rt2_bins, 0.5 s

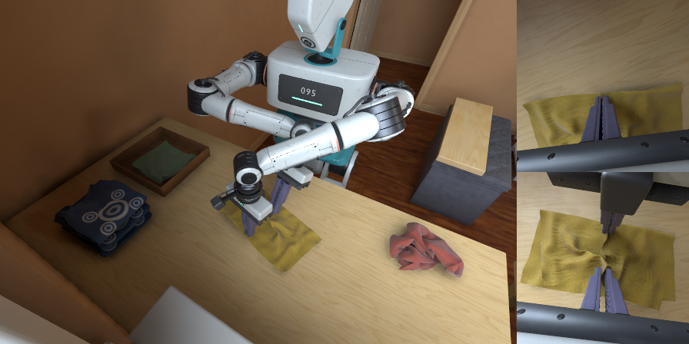R 421 28 31, 35 -12 -93, -31 -95 0, 8. L 519 -4 17, 0 -1 -100, -31 -95 1, 2. Base. Camera 881 220 690, -62 -33 -71, -47 88 0

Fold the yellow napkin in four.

0 125 129 131 128 128 128 186 128 128 128 128 128 128 254 128 128 128
